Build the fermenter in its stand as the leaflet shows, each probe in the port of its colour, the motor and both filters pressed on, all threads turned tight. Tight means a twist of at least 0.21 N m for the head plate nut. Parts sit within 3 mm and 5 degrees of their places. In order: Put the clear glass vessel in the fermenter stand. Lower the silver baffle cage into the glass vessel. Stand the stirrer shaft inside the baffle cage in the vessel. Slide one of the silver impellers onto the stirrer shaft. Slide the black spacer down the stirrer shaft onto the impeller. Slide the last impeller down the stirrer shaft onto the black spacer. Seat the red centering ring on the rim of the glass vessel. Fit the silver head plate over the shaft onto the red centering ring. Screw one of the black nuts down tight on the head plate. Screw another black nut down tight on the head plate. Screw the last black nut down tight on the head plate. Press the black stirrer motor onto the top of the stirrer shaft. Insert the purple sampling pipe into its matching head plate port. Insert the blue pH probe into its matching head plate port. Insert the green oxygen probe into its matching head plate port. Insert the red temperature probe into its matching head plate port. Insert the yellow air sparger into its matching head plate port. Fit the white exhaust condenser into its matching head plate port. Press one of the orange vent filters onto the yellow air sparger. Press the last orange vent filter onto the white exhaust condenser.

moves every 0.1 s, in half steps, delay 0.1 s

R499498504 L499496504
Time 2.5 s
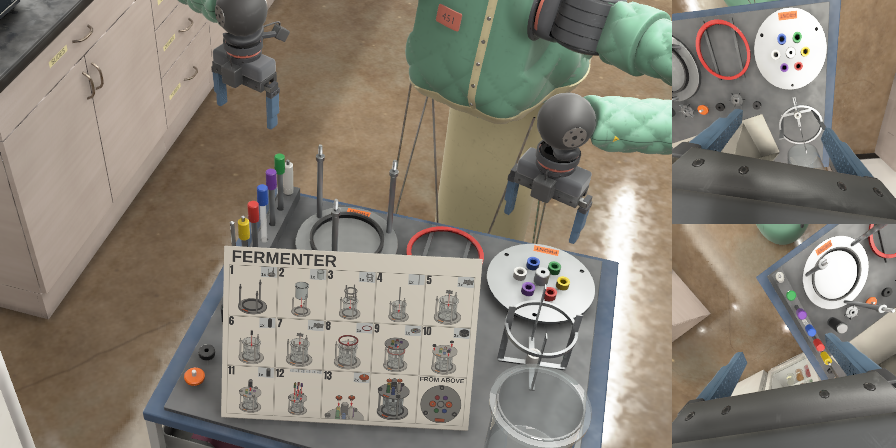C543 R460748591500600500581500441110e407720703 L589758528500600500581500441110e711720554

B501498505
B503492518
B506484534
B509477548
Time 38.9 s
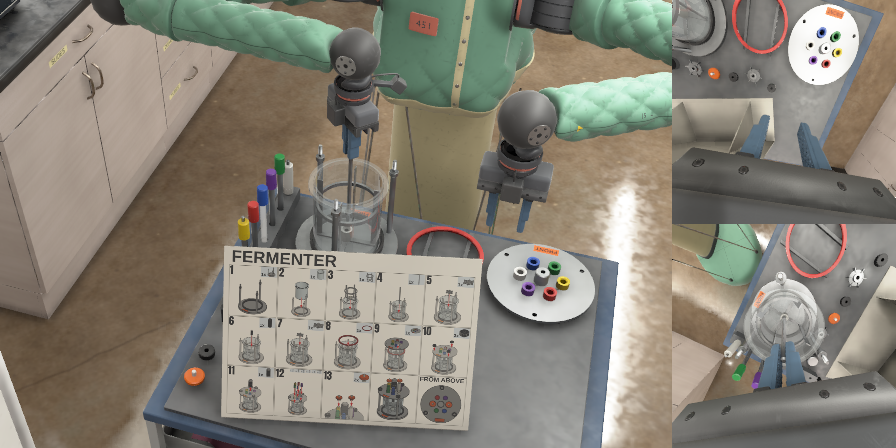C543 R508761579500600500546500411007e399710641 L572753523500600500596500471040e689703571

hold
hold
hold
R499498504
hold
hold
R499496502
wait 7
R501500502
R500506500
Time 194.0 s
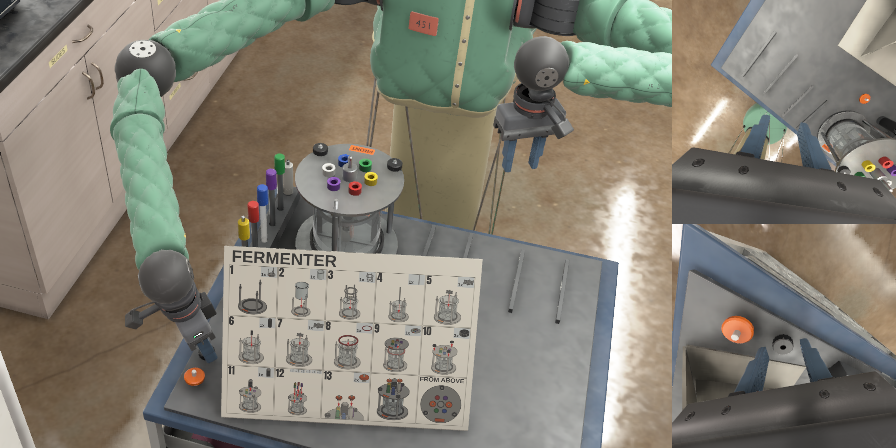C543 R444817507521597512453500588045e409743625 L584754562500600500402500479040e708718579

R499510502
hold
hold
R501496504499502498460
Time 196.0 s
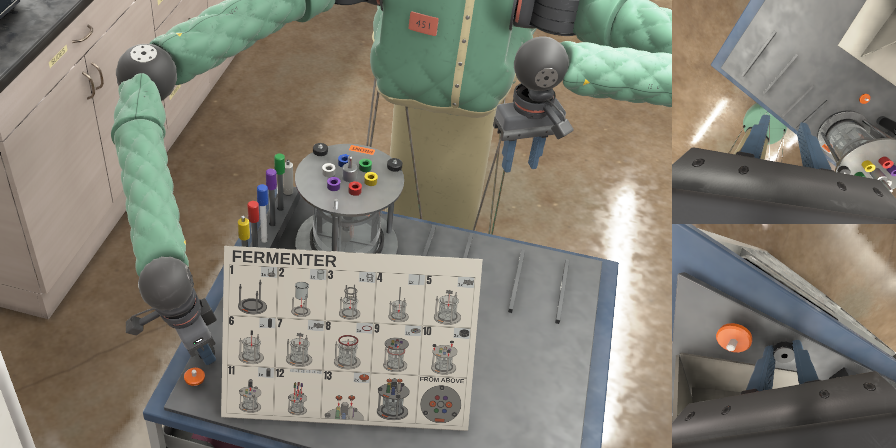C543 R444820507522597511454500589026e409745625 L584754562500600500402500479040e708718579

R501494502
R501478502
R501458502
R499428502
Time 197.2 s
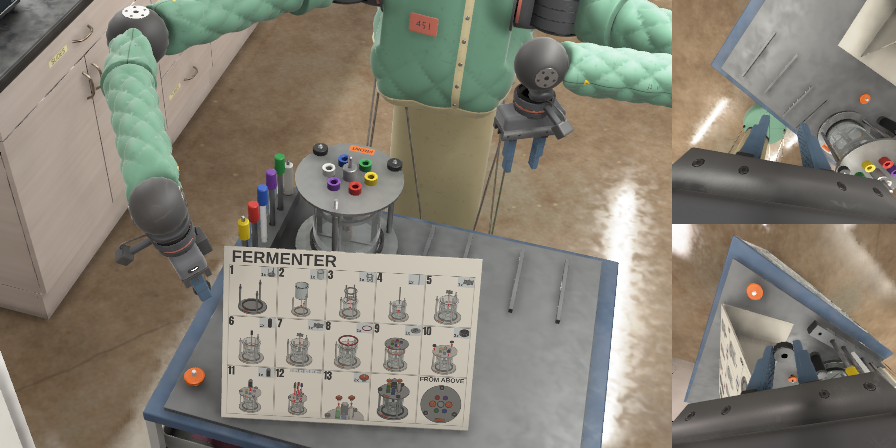C543 R446775511521597512448500585026e405723631 L584754562500600500402500479040e708719579

R542466597502462499500
R553476600502460499500
R561476594502458499500
R570476585502458499500
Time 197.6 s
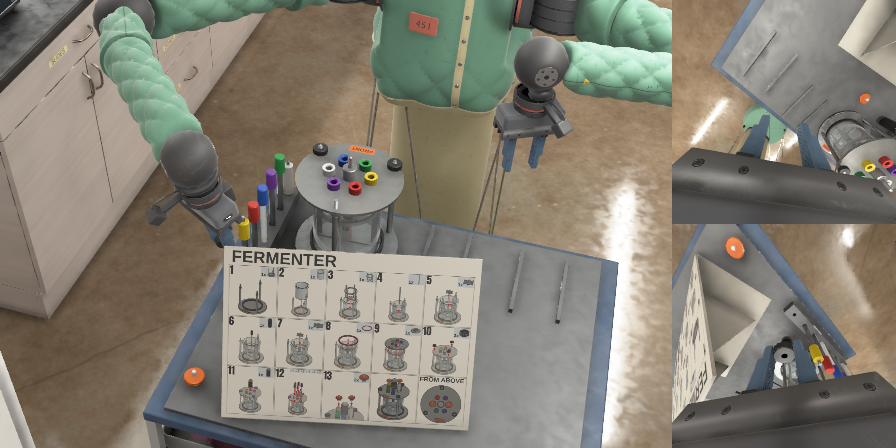C543 R455768529517597517429500570026e399721638 L584754563500600500402500479040e708719579

R578476577502458499500e505490495
R585474571502458499500
R591474563502458499500
R597476555501458498500
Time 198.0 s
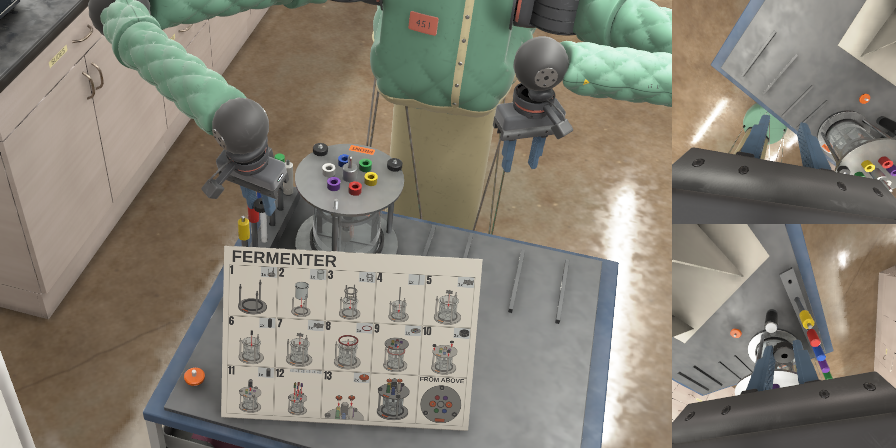C543 R474762547509597522409499541026e398718639 L584754562500600500402500479040e708718579

R598476545501460498500
R596484535502462499500
R588496529500466500500e545494449
R561520519500478500500
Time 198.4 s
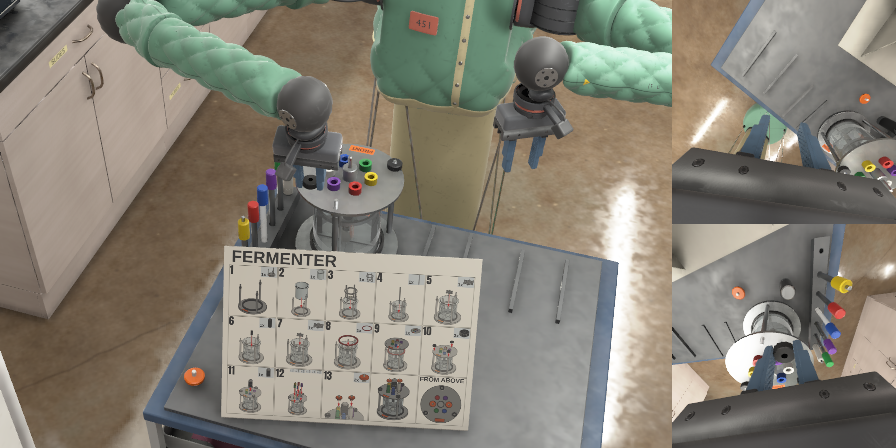C543 R493758555503597524401499515026e404716633 L584754562500600500402500479040e708718579

R532538512500488500500
R510536508
R499524504
R497512503499500498500
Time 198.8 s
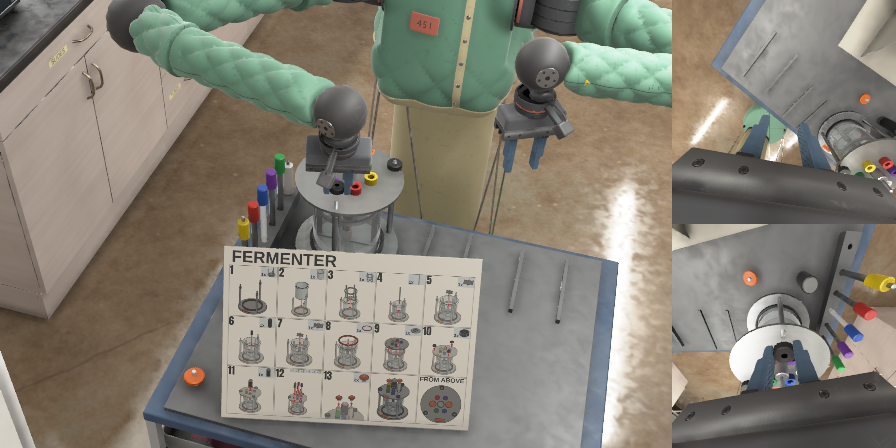C543 R502765557500597525400499504026e407718628 L584754562500600500402500479040e707718579

R499506502
hold
hold
hold
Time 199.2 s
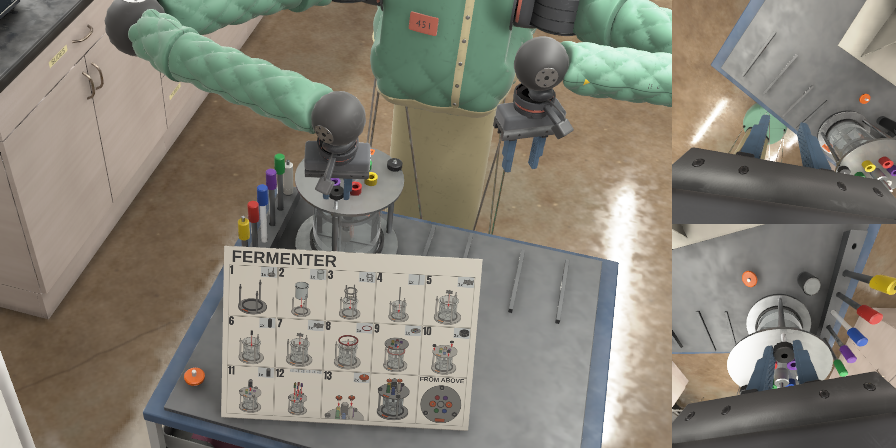C543 R502767557501597525400500504026e407719628 L584754562500600500402500479040e708719579

hold
hold
hold
R497496505
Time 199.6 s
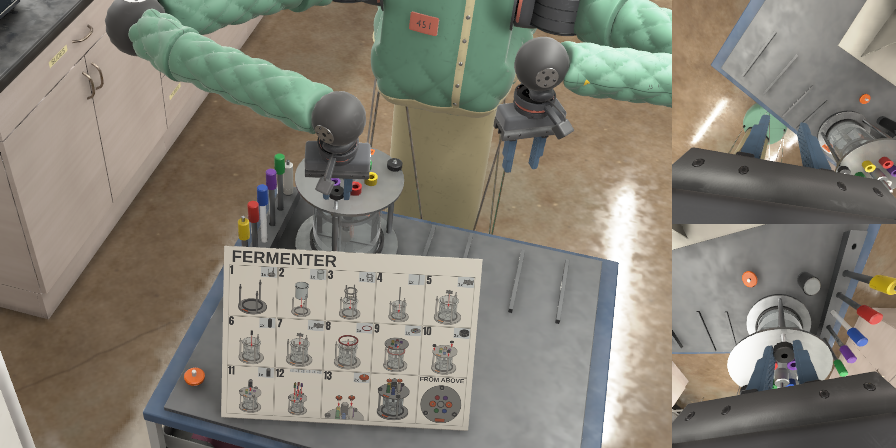C543 R502767557501597525400500504026e407719628 L584754562500600500402500479040e708719579

hold
R497498503
hold
hold
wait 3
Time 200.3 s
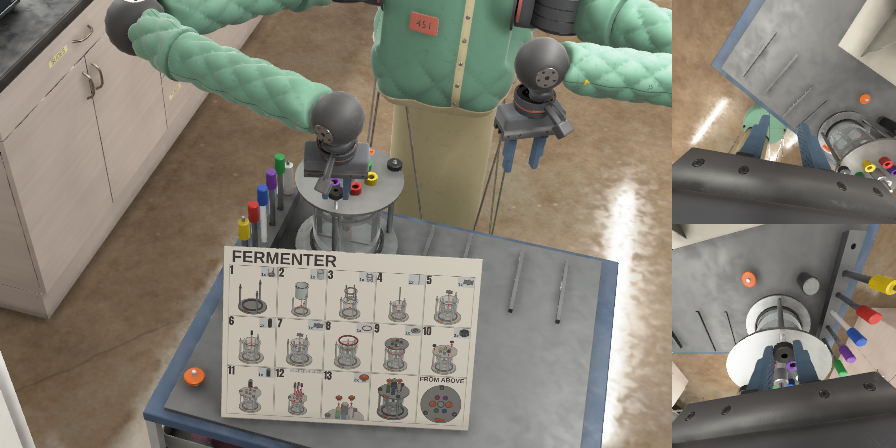C543 R501767557501597525400500504026e407719628 L584754562500600500402500479040e708719579

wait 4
R499502504
R501508504
R501510502
R499508502
R499508502
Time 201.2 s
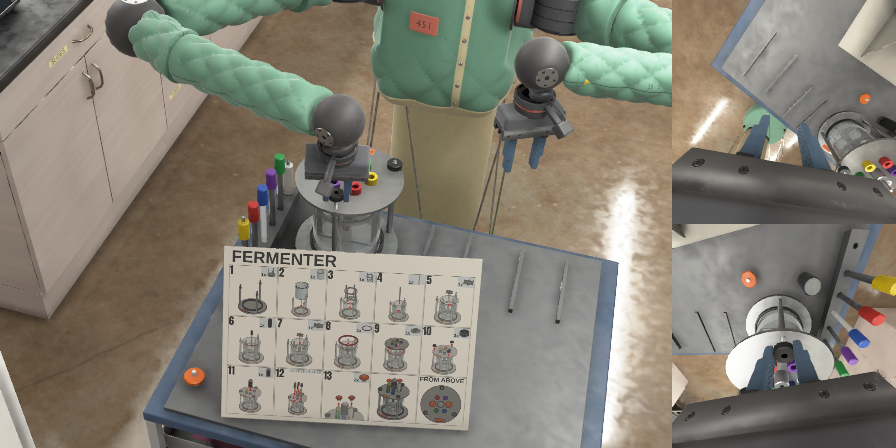C543 R502769557501597525400500504026e407720628 L584754562500600500402500479040e708719579

R499508504
R499510504
R499510502
R499508502
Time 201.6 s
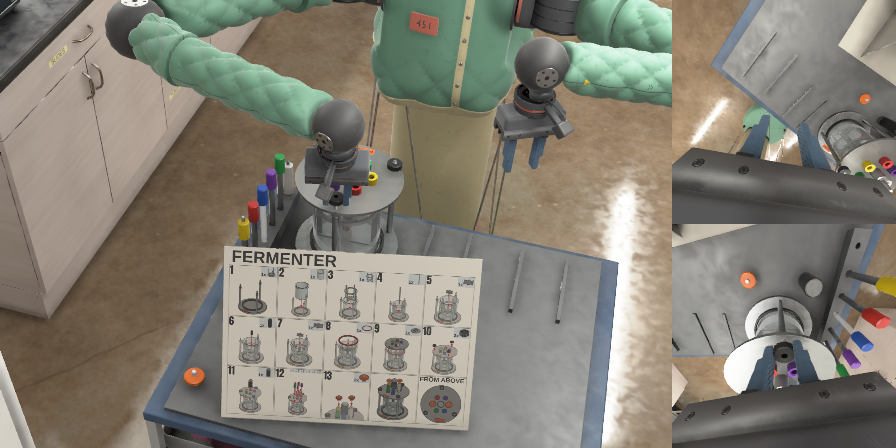C543 R502772557501597525400500504026e407722628 L584754562500600500402500479040e708719579

R499508502
hold
hold
hold
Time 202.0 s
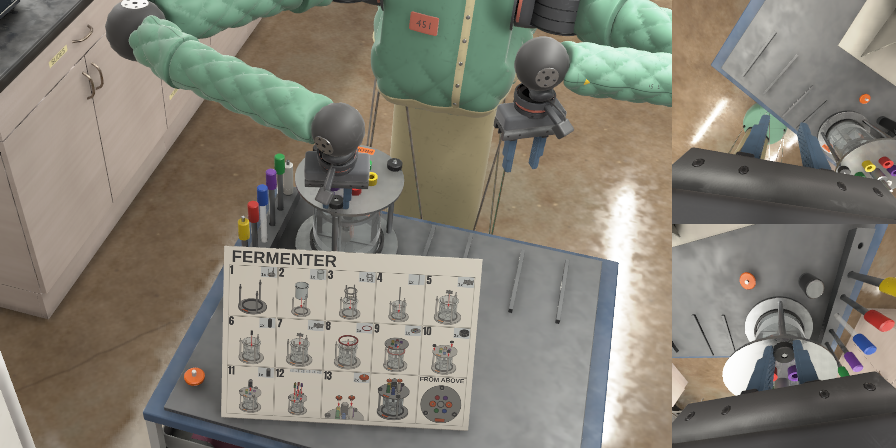C543 R502773557501597525400500504026e407722628 L584754562500600500402500479040e708719579

R499500504500500500513
R499498504498500501500
R499498504494500500500
R499496504490500501500
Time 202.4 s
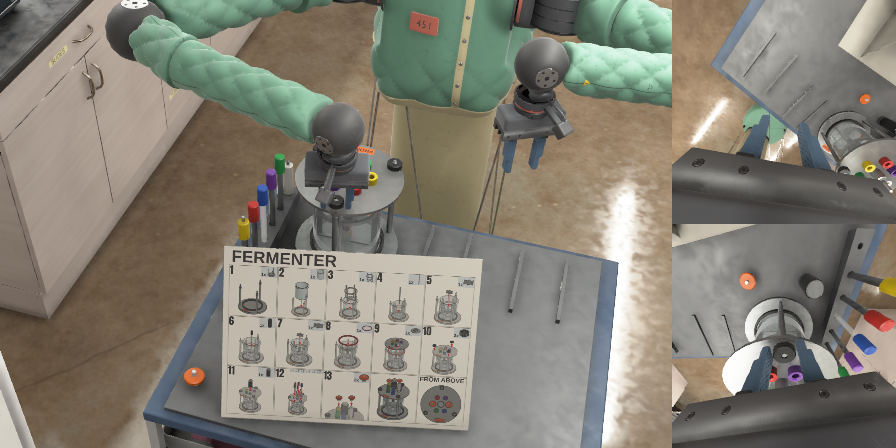C543 R502773557501597524400500504039e407722628 L584754562500600500402500479040e707719579

R497496505488500501500
R499496504485500500500
R499498502485500500500
R499498502485500500500
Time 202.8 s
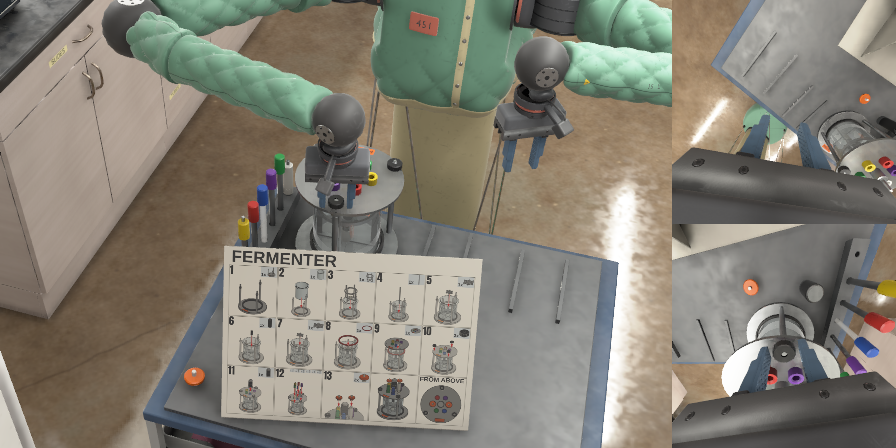C543 R502773557500599514400500504039e405722630 L584754562500600500402500479040e708719579

R499498502485500500500
R499496502485500500500
R499496502487500499500
R499498504490492501500
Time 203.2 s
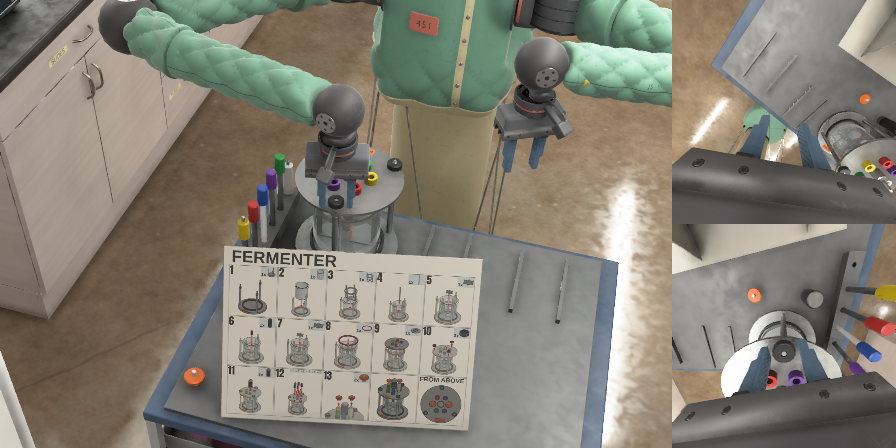C543 R502773557500600504400500504039e403722633 L584754562500600500402500479040e708719579

R497498503494456500500e503502497
R499498502498418499500
R499498502500400500500
R499498502500396500500
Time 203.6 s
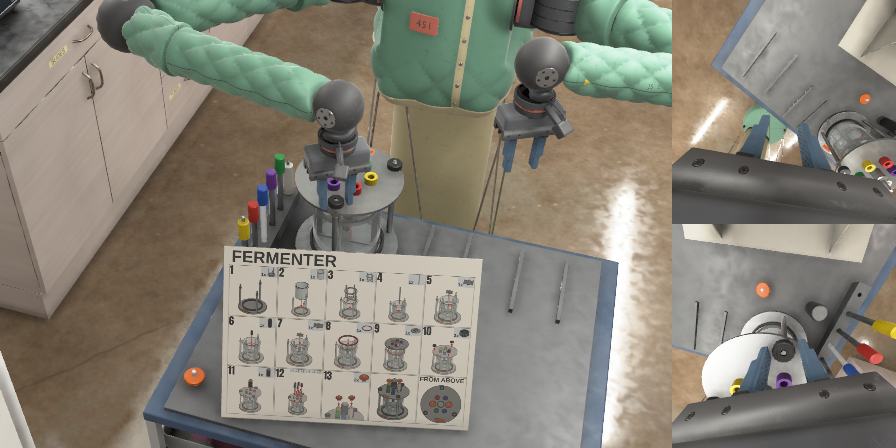C543 R502773557500600500411500453039e402723634 L584754562500600500402500479040e708719579

R499496502500398500500e504512493
R499496504500396500500
R499498504500398500500
R499498502500398500500e504512493
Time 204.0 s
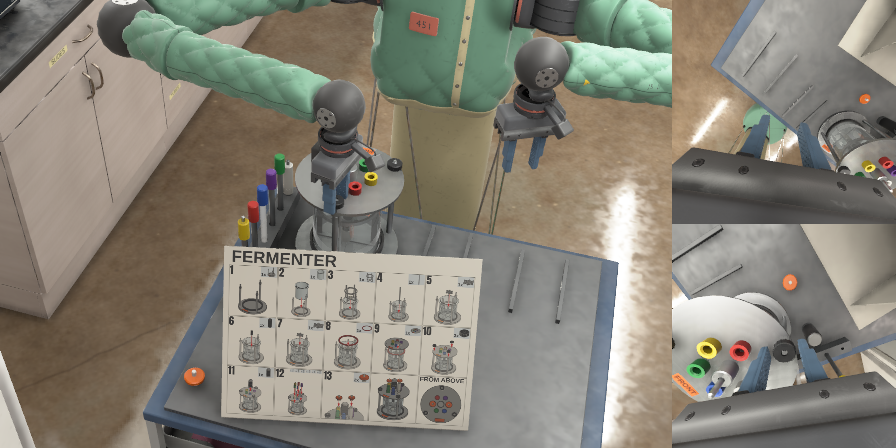C543 R502773557500600500461500408039e402724634 L584754562500600500402500479040e707719579

R499498502500396500500
R499496502500398500500
R499498504500398500500
R499498502500396500500e506508492
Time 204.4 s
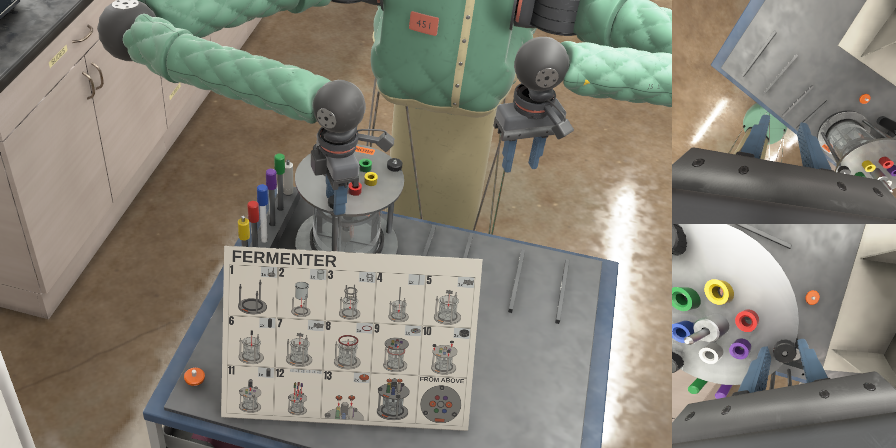C543 R502773557500600500537500407039e402726634 L584754562500600500402500479040e708719579

R499498502500396500500
R499496502500398500500
R499498504500396500500
R499498502500406500500e506508492
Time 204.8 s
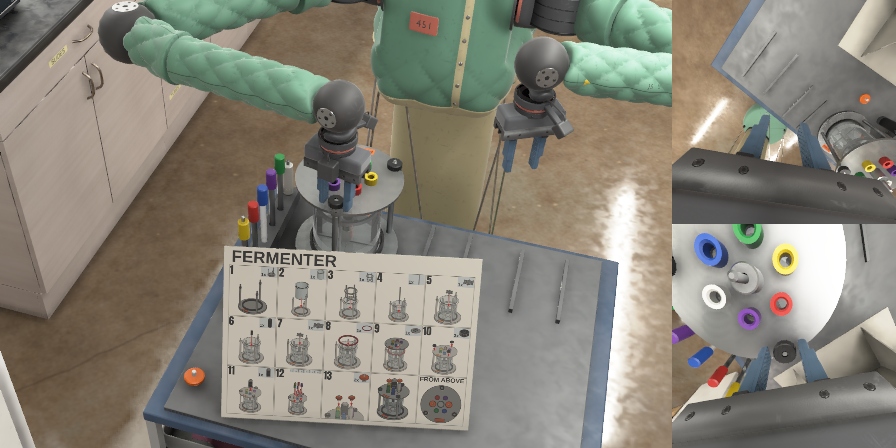C543 R502773557500600500592500461039e402728634 L584754562500600500402500479040e708719579

R499498502500440500500
R499496502500480500500
hold
R499496504500500500461
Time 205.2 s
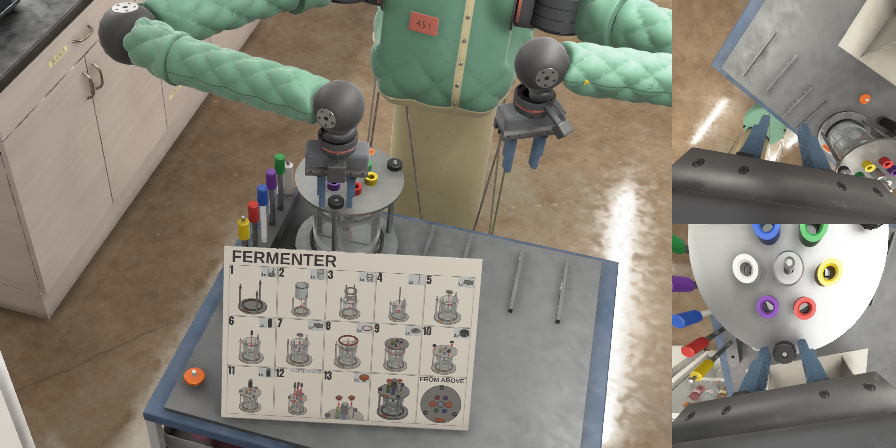C543 R502773557500600500600500497039e402728634 L584754562500600500402500479040e708719579

hold
R499498502
hold
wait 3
R499500502500508500500
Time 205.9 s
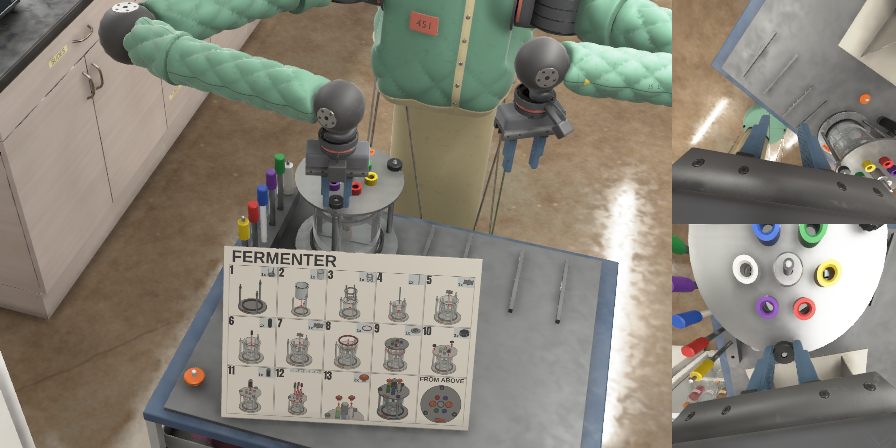C543 R502773557500600500600500497026e402728634 L584754562500600500402500479040e707719579

R499500502500546500500
R499500502500586500500
R499500502500602500500
R499500502500606500500e505496495
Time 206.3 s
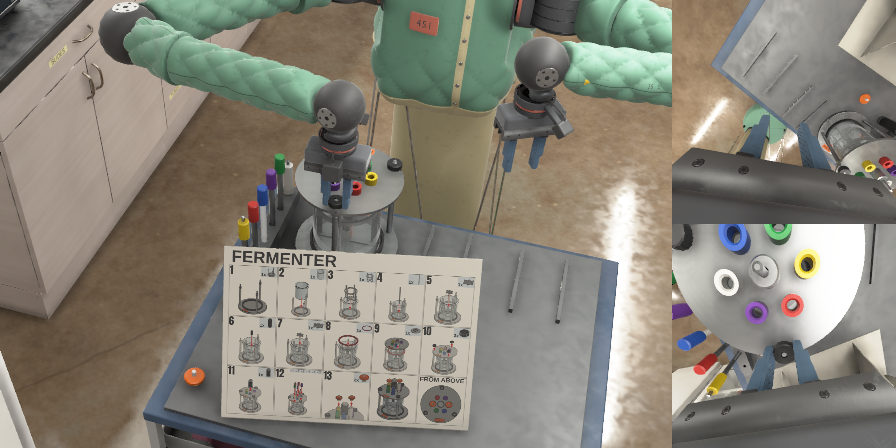C543 R502773557500600500589500455026e402728633 L584754562500600500402500479040e707719579

R497500503500608500500
R497500503500606500500
R497500503500608500500e501496498
R497500503498606501500
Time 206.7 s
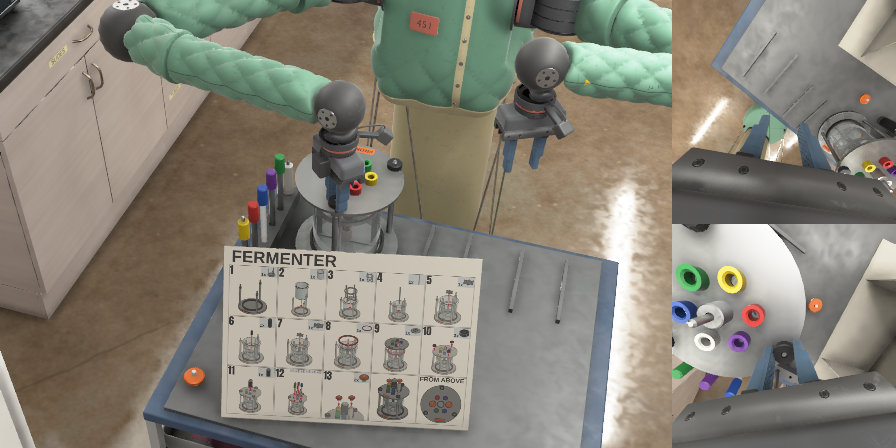C543 R502773557500600500538500408026e402727634 L585754562500600500402500479040e707719579

R497500503500608500500
R497500503500610500500
R497500505498608501500e507492494
R497500505500608500500
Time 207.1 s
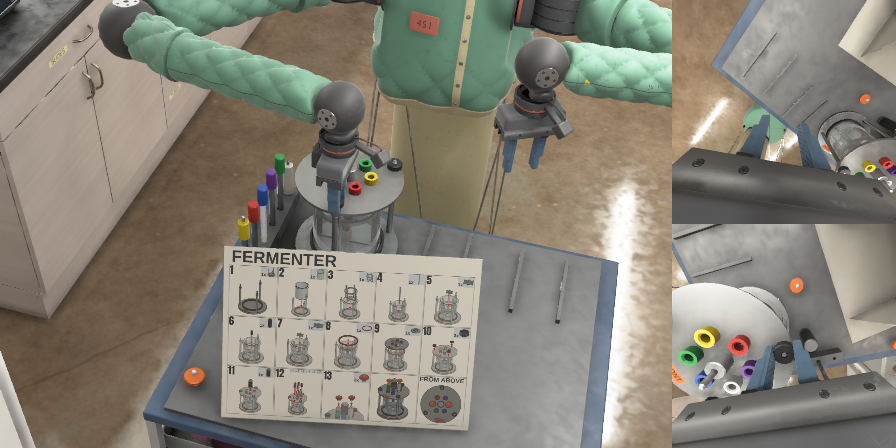C543 R502773557500600500451500413026e402724634 L584754562500600500402500479040e707719579

R497500505500608500500
R497500505500608500500
R497500505500610500500e505494495
R497500505500608500500
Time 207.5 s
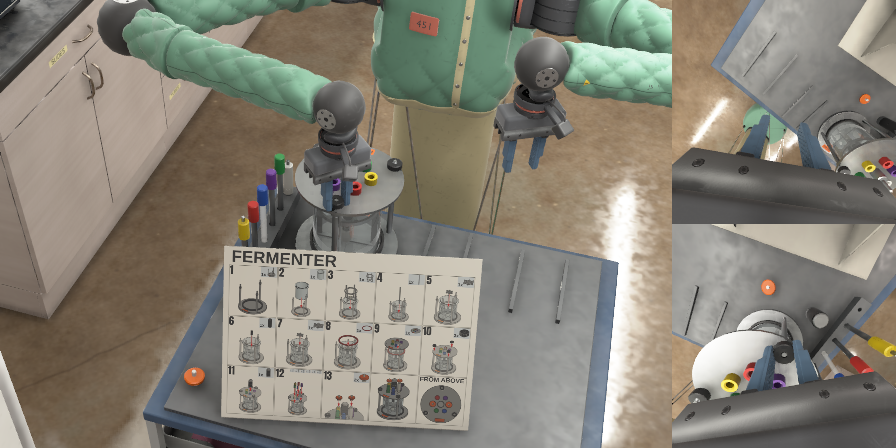C543 R502773557500600500403500475026e402722634 L584754562500600500402500479040e707718579

R498500507500606500500
R498500507500608500500
R498500507500608500500e507492494
R500500506500608500500
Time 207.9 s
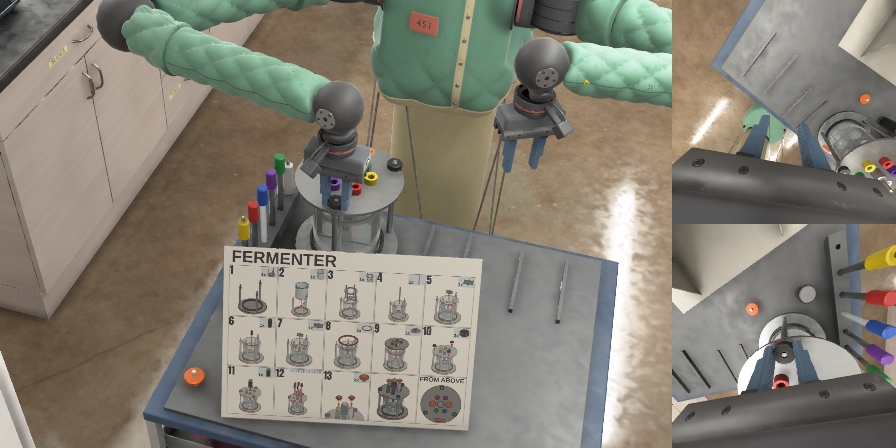C543 R502773557500600500410500544026e402721635 L584754562500600500402500479040e708718579

R500500506500606500500
R500500506500606500500e505494495
R500500506500606500500
R499500504500600500511
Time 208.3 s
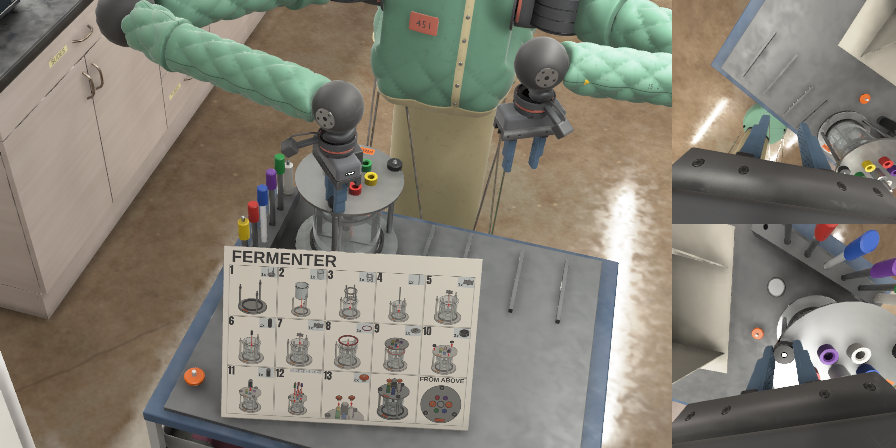C543 R501773557500600499480500598026e402717635 L584754562500600500402500479040e708718579

R501498504500564500500
R501498504500516500500
R501498504500460500500
R499496502500418500500e504510493
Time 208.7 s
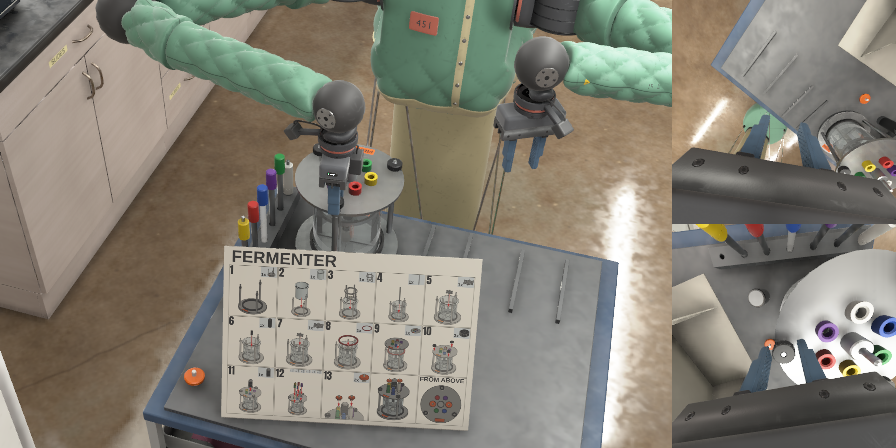C543 R502773557500600500515500599037e402717635 L584754562500600500402500479040e708719579

R499496502500400500500
R499496504500396500500
R499498504500396500500e506516490
R499498502500396500500
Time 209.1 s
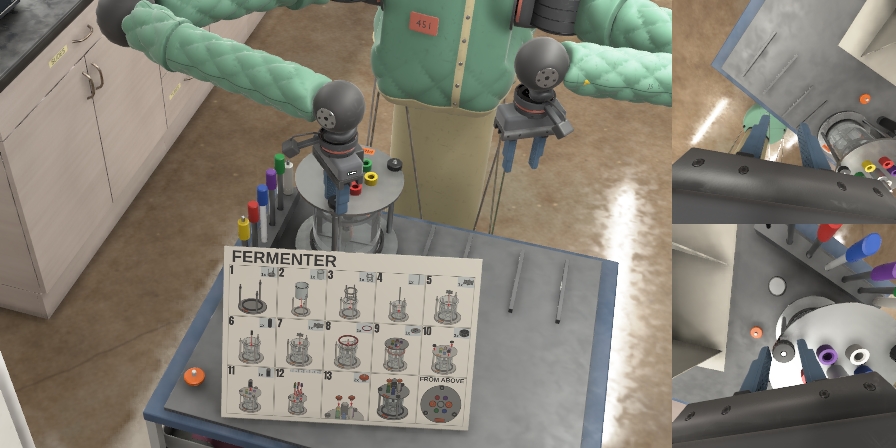C543 R502773557500600500441500580037e402719635 L584754562500600500402500479040e708718579

R499498502500398500500
R499498502500398500500e504514493
R499498502500396500500
R499498502500398500500
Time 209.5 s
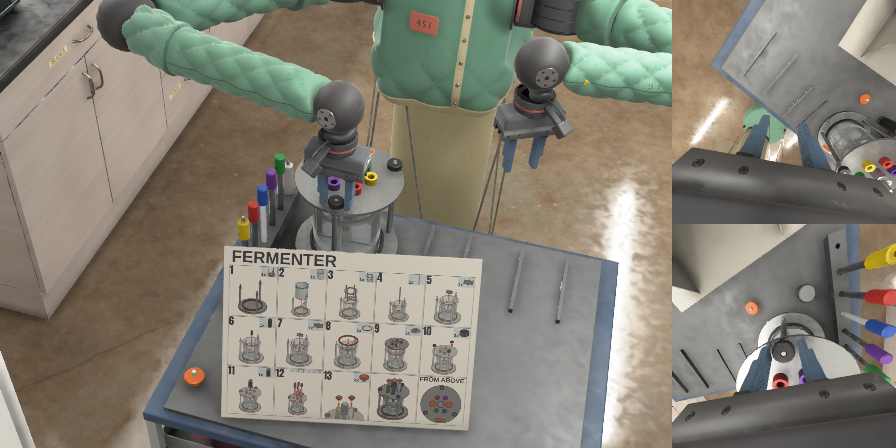C543 R502773557500600500403500524037e402721634 L584754562500600500402500479040e708719579

R499498504500396500500e504512493
R499498504500396500500
R499496502500398500500
R499496502500396500500
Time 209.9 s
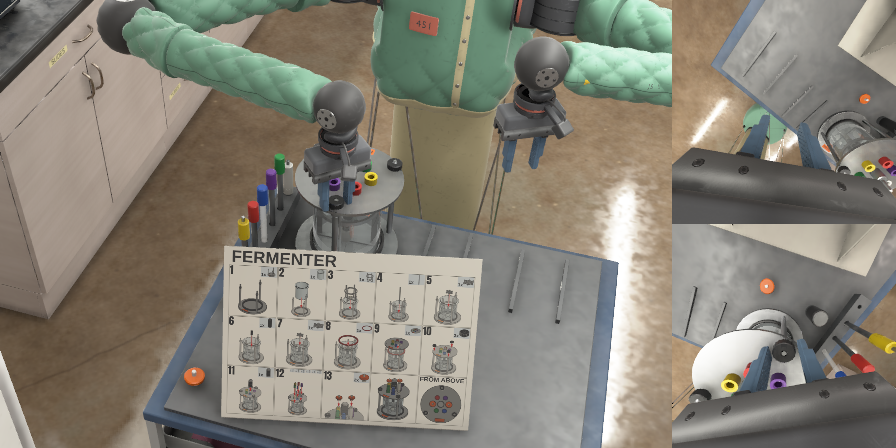C543 R502773557500600500414500449037e402723634 L584754562500600500402500479040e708719579

R499496502500398500500e504512493
R499498502500398500500
R499498502500398500500
R499498504500398500500e506510492
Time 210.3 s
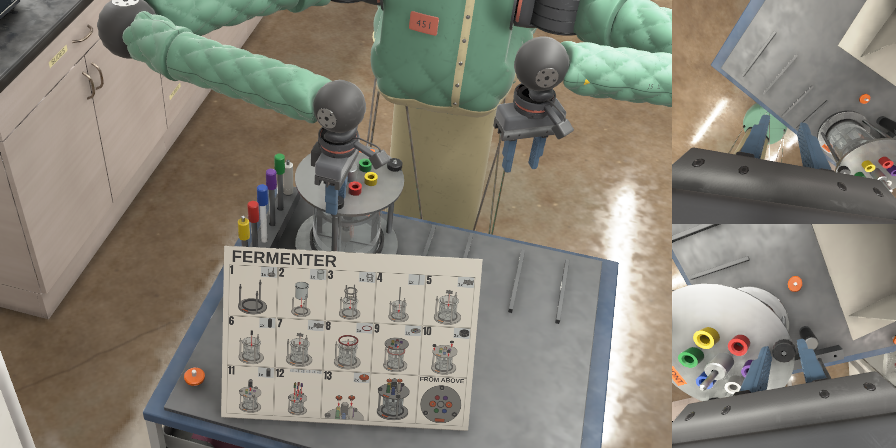C543 R502773557499600500476500403037e402725634 L584754562500600500402500479040e708718579

R499498502500396500500
R499498502500396500500
R499498502502396499500
R499496502502398499500e506508492
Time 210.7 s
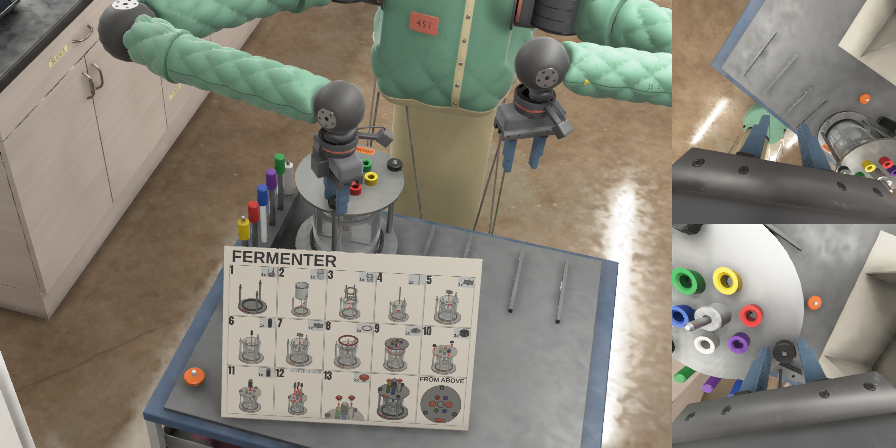C543 R502773557499600500552500414037e402727634 L584754562500600500402500479040e708719579

R499498502500396500500
R499498504500396500500
R499498504500398500500
R499496502500398500500e506506492
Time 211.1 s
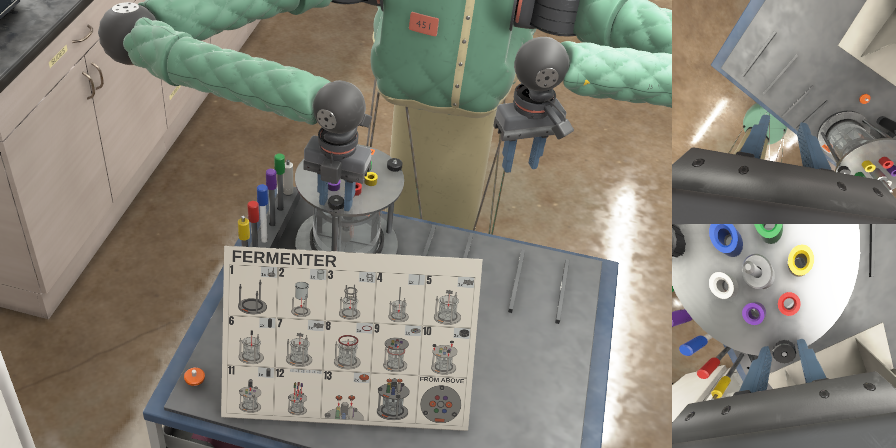C543 R502773557500600500599500485037e402729633 L584754562500600500402500479040e708719579

R499496502500396500500
R499496502500402500500
R499500502500440500500
R499498502
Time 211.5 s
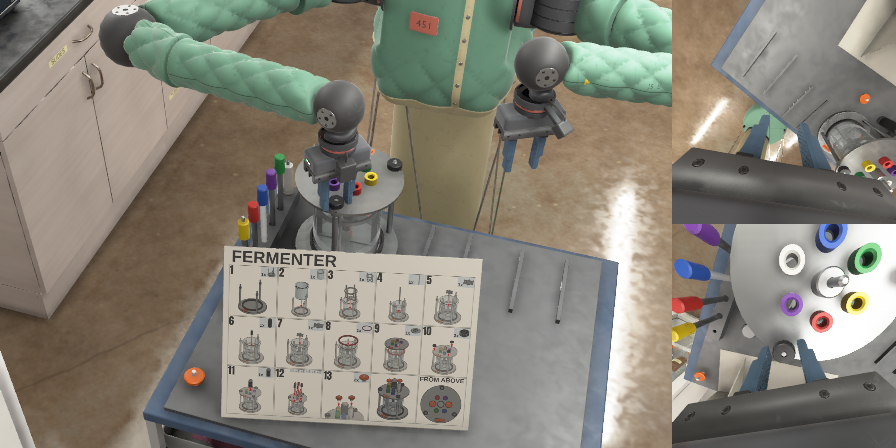C543 R502773557500600500587500549037e402729633 L584754562500600500402500479040e708719579

hold
R499496504500500500463
hold
hold
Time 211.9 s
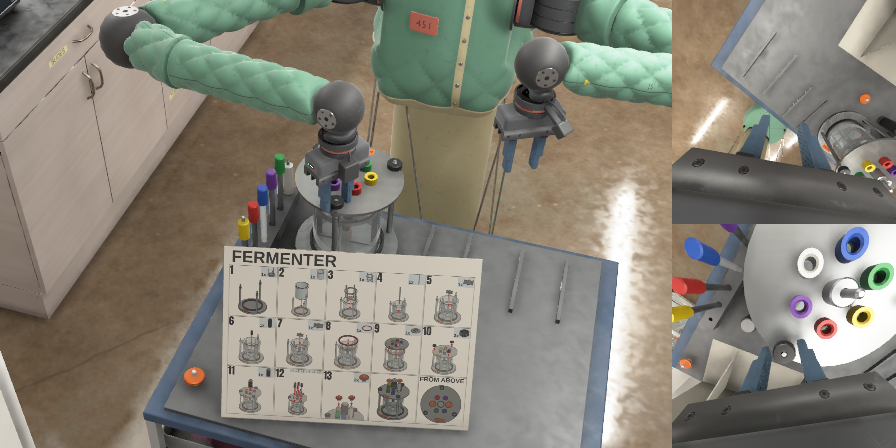C543 R502773557500600500582500557031e402730633 L584754562500600500402500479040e708719579

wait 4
R501498502
hold
hold
R501498502500544500500
R501498502500588500500e505496495
R501498502498602501500
